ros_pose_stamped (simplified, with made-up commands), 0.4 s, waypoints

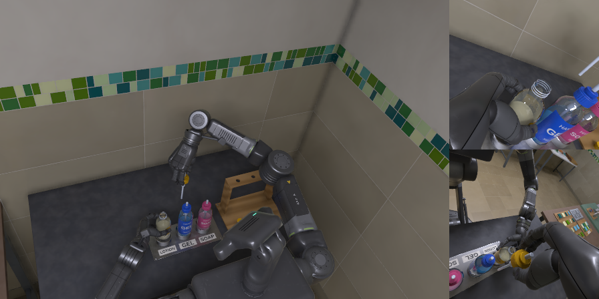R 479 11 324, -1 0 -100, -62 79 0, 26, tips 15 26 124, 23 67 126, 5 66 125, -10 43 56, -22 42 51. L 449 88 109, 16 -89 -43, -98 -18 1, 47, tips 14 -15 124, 24 -76 125, 6 -79 125, -10 -42 56, -22 -41 51. Base. Camera -320 355 1382, 60 -36 -71, -39 -91 13
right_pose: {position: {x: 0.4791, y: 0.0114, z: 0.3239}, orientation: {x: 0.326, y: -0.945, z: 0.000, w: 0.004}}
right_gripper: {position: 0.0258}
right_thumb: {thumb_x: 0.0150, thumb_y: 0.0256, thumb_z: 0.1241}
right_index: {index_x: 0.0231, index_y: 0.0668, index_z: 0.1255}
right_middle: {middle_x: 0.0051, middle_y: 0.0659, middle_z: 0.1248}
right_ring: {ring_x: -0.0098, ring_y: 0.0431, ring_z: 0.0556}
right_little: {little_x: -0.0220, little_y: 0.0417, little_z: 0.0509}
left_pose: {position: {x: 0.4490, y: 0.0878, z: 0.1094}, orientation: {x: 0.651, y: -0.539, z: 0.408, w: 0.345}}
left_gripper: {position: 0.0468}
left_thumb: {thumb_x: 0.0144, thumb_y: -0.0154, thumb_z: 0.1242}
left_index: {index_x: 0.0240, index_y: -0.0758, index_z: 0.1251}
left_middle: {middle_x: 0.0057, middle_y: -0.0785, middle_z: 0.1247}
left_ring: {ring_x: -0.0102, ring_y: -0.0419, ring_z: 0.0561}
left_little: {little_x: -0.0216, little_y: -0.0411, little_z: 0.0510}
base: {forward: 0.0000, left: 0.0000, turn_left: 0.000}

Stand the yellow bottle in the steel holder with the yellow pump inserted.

right_pose: {position: {x: 0.4583, y: 0.0640, z: 0.3039}, orientation: {x: 0.382, y: -0.924, z: 0.000, w: 0.001}}
right_gripper: {position: 0.0108}
right_thumb: {thumb_x: 0.0190, thumb_y: 0.0584, thumb_z: 0.1115}
right_index: {index_x: 0.0207, index_y: 0.0475, index_z: 0.1192}
right_middle: {middle_x: 0.0054, middle_y: 0.0501, middle_z: 0.1178}
right_ring: {ring_x: -0.0099, ring_y: 0.0434, ring_z: 0.0554}
right_little: {little_x: -0.0216, little_y: 0.0417, little_z: 0.0509}
left_pose: {position: {x: 0.4482, y: 0.0860, z: 0.0974}, orientation: {x: 0.652, y: -0.538, z: 0.409, w: 0.343}}
left_gripper: {position: 0.0319}
left_thumb: {thumb_x: 0.0178, thumb_y: -0.0494, thumb_z: 0.1151}
left_index: {index_x: 0.0225, index_y: -0.0580, index_z: 0.1212}
left_middle: {middle_x: 0.0053, middle_y: -0.0611, middle_z: 0.1199}
left_ring: {ring_x: -0.0105, ring_y: -0.0422, ring_z: 0.0559}
left_little: {little_x: -0.0212, little_y: -0.0411, little_z: 0.0508}
base: {forward: 0.0001, left: -0.0002, turn_left: 0.000}
